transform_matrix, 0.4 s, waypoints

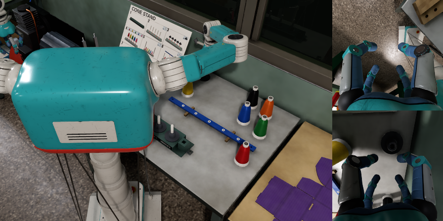R 499 -477 100, -1 1 -100, 2 -100 -1, 52, tips 0 -33 123, 33 0 123, 0 32 123, -33 0 123. L 360 393 325, 1 0 -100, 66 -75 0, 58, tips 0 35 123, 35 0 123, 0 -36 123, -36 0 123. Base. Camera -783 -255 1116, 69 0 -72, -1 -100 -1
right matrix: 1.000 0.024 -0.012 0.499 0.024 -1.000 0.008 -0.477 -0.012 -0.009 -1.000 0.100; gripper: 0.052; thumb: 0.000 -0.033 0.123; index: 0.033 0.000 0.123; middle: 0.000 0.032 0.123; ring: -0.033 0.000 0.123
left matrix: 0.751 0.660 0.006 0.360 0.660 -0.751 0.000 0.393 0.005 0.004 -1.000 0.325; gripper: 0.058; thumb: 0.000 0.035 0.123; index: 0.035 0.000 0.123; middle: 0.000 -0.036 0.123; ring: -0.036 0.000 0.123
base: 0.000 0.000 0.000

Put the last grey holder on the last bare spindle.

right matrix: 0.999 0.045 -0.005 0.525 0.045 -0.999 0.001 -0.471 -0.005 -0.001 -1.000 0.093; middle: 0.000 0.033 0.123
left matrix: 0.751 0.660 0.006 0.360 0.660 -0.751 0.000 0.394 0.004 0.004 -1.000 0.325; thumb: 0.000 0.036 0.123; index: 0.036 0.000 0.123
